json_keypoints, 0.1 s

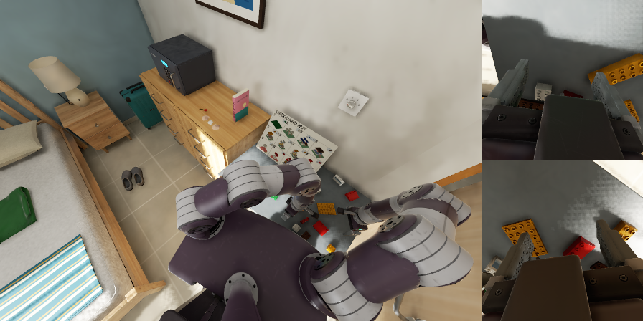R 379 -372 80, -1 1 -100, -95 -31 0, 94. L 326 -110 62, 1 0 -100, 92 -39 1, 94. Base. Camera 5 27 937, 48 23 -85, 43 -90 0
{"right": {"points": [380.1, -373.2, 199.6, 433.3, -353.9, 79.4, 325.0, -389.4, 79.8]}, "left": {"points": [324.7, -110.5, 181.5, 378.7, -132.4, 62.1, 273.6, -88.3, 60.9]}, "base": [0.0, 0.0, 0.000]}

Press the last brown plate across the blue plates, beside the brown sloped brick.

{"right": {"points": [379.8, -373.6, 199.4, 433.1, -354.2, 79.2, 324.8, -389.7, 79.6]}, "left": {"points": [283.9, -164.9, 172.5, 335.4, -191.1, 52.9, 233.4, -140.1, 52.2]}, "base": [-0.1, 0.0, 0.000]}
